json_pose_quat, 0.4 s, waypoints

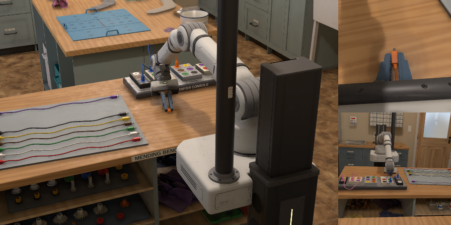R 583 77 15, -81 14 -57, 17 99 0, 11. Base. Camera -1238 728 937, 85 -30 -44, -35 -94 -2
{"arm": {"position": [0.583, 0.077, 0.015], "rotation": [0.462, -0.076, -0.883, -0.039], "gripper": 0.011}, "base": [0.000, 0.000, 0.000]}

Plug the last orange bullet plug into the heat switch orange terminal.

{"arm": {"position": [0.602, 0.047, 0.135], "rotation": [0.260, -0.008, -0.966, -0.005], "gripper": 0.000}}
